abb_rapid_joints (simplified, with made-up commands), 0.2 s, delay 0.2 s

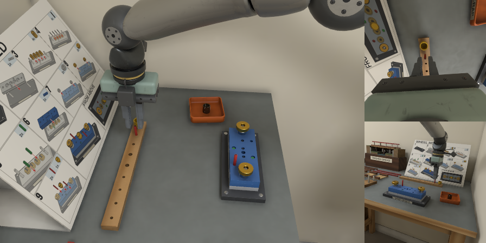R joints 22 64 6 50 -6 66 73, 704 -233 54, 0 0 -100, -100 0 0, 16. Torso joints 556. Base. Camera 546 321 532, 7 -76 -64, -100 -9 0
MoveAbsJ [21.9,64.2,6.2,49.7,-6.1,66.0,73.4], v10, fine, tool0;
g_MoveTo 15.6;
Set_torso [555.8];
Set_base [0.0,0.0,0.0];

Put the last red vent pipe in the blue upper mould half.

MoveAbsJ [21.8,65.4,6.0,50.0,-6.0,64.6,73.3], v30, fine, tool0;
Set_base [0.0,-0.1,0.0];
